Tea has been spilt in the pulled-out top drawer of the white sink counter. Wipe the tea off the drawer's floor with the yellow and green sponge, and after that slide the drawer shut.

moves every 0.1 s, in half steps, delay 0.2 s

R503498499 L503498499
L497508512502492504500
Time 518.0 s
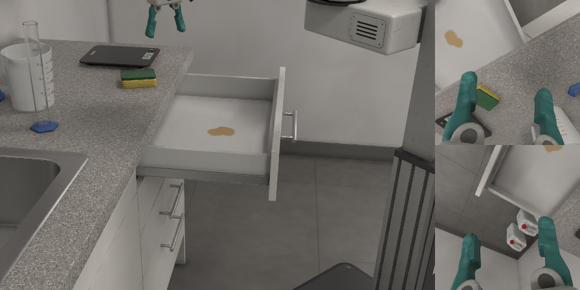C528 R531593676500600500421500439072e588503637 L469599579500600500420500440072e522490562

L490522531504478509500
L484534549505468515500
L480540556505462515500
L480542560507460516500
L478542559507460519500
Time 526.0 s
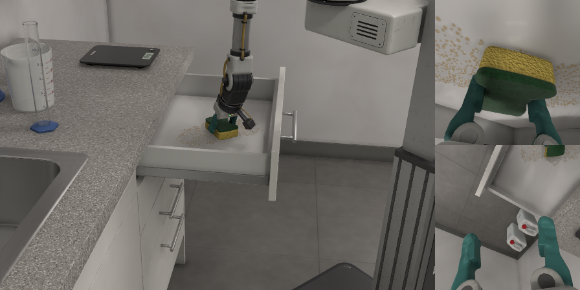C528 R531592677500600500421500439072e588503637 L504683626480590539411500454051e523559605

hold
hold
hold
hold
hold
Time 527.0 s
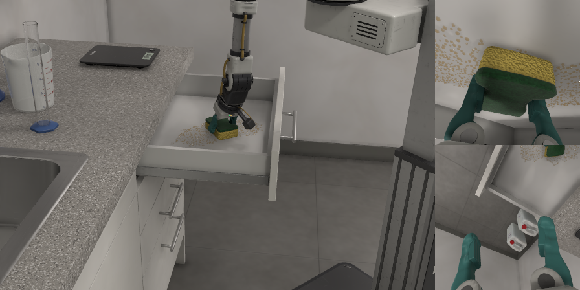C528 R531592677500600500421500439072e588503637 L504683626480590539411500454051e523559605

hold
L487500476498514499500
L473500448498530499500e460504466
L463500423500542500500
L459500414500544500500
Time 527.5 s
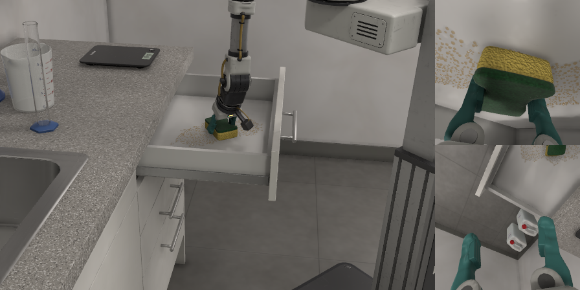C528 R531592677500600500421500439072e588503637 L502683622484590541407500463051e519559602

L445500417500534500500
L431500432497518501500
L414500468497492501500
L408500512499472502500
L436498555499468502500
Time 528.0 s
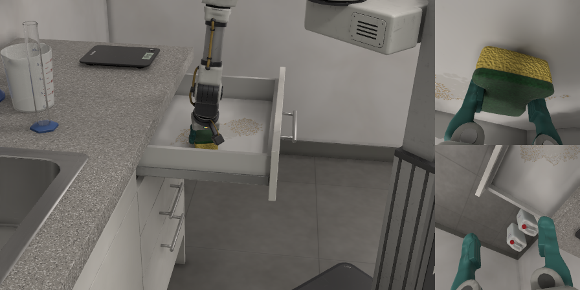C528 R531592676500600500421500439072e588503637 L487683606493590543401500483051e509560589

L477498584499474502500
L514498595500490500500
L540500592500506500500
L557498584500524500500
L569498575499536502500
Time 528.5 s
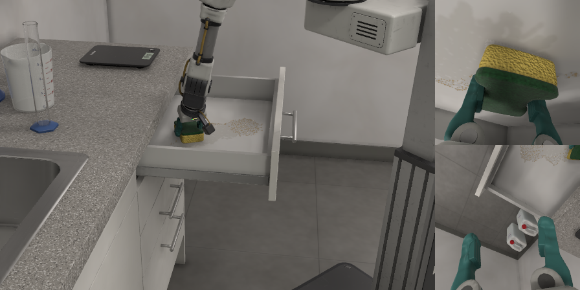C528 R531592676500600500421500439072e588503637 L482683625487590542405501469051e512562593

L582498562502536501500
L588500547502532501500
L595500537500528500500e543496540
L599500534500526500500
L601500527500526500500
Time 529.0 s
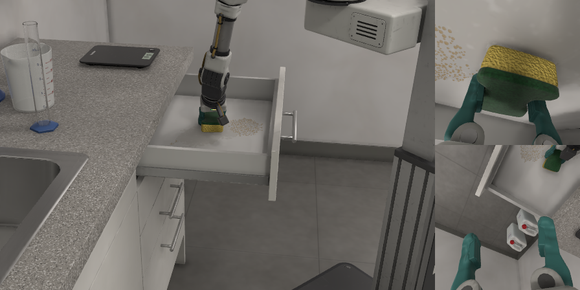C528 R531592676500600500421500439072e588503637 L501683639499590544400500497051e520561602

L603500516500528500500
L597500487500530500500
L586500454498528499500
L553500425498520499500
L515500411
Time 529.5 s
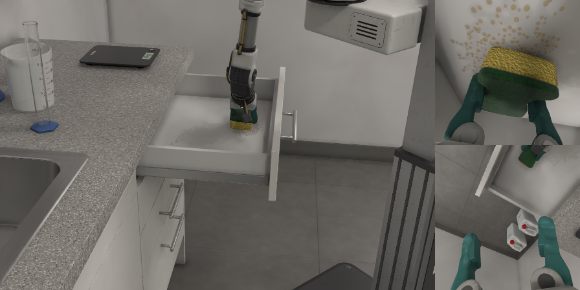C528 R531592677500600500421500439072e588503637 L525683639509590543402500521051e531559610

L472500412500494500500
L442500427500480500500
L417502447500474500500
L407502464500472500500
L411500474499474502500
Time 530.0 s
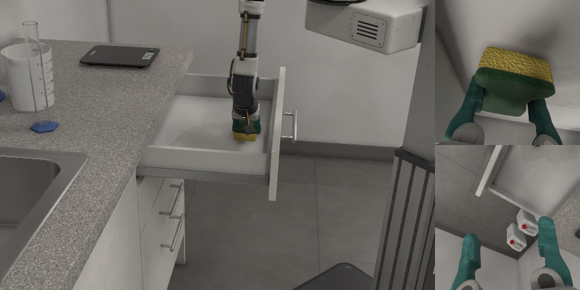C528 R531592677500600500421500439072e588503637 L518683621507590544401500515051e525559606

L425500477499478502500e472504476
L453500485e487504487
L479500492499494502500
hold
hold
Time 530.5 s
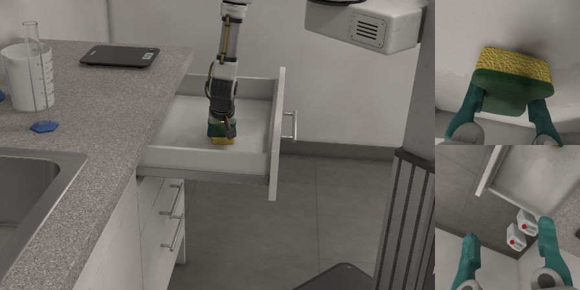C528 R531592677500600500421500439072e588503637 L504683617501590544400500501051e519560601

hold
L496474500
L496446500500494500500
L490428501500478500500
L485424502500464500500
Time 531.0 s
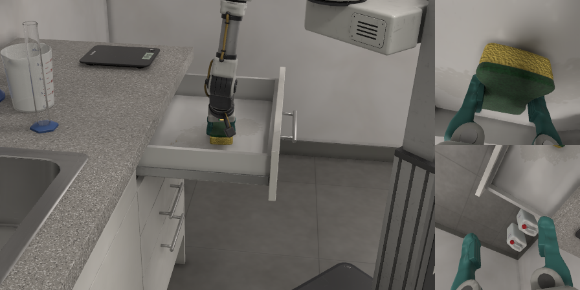C528 R531593677500600500421500439072e588503637 L503678617500590544400500499051e519555602

L480426502499454502500
L478432501500450500500
L478436501500448500500
L478438501500448500500
L480438502500448500500
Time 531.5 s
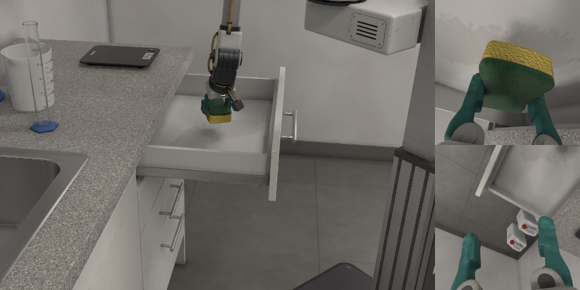C528 R531592677500600500421500439072e588503637 L498661617484590541407500462050e520538604

L481438500500448500500
L481440500500448500500
L478440501500450500500
L476442502499450502500
L474446500499450502500
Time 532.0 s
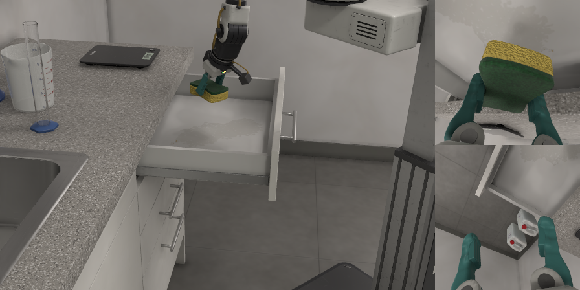C528 R531592677500600500421500439072e588503637 L493646618468590530433500426050e525522605

L466450502500450500500
L455456505500450500500
L435468510500450500500
L417482513499450502500
L403496513499454502500
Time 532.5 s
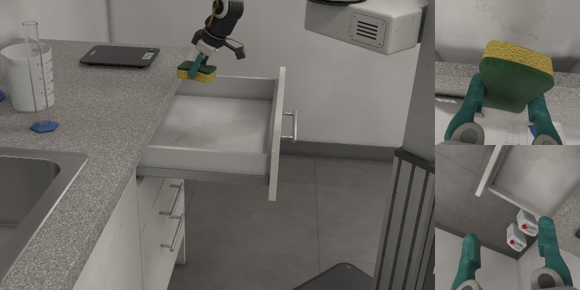C528 R531592677500600500421500439072e588503637 L482635619458590513472500404050e532515606

L398504517499458502500
L392506516502460501500
L395508515502460501500
L412518510499468502500
L433530506499480502500
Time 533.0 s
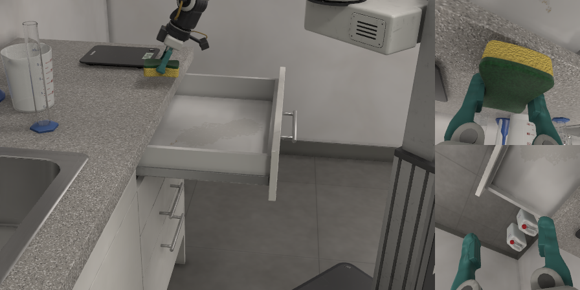C528 R531592677500600500421500439072e588503637 L456636623457590496510500401050e528530609

L456536499
L473538495501498503500
L488526493
hold
hold
